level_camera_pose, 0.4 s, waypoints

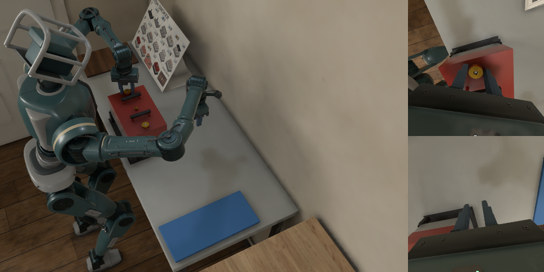R 12 1323 1156, 0 100 0, 46 0 -89, 28. L -294 1337 1329, -1 100 0, 100 1 -2, 37. Base. Camera 2319, 2 78 63, 100 -3 0
R503831539500600500546500411028 L426834582499600500600501498037 B500500500

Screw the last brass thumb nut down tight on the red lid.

R503831539500600501546500411028 L426835582499600500600501500000
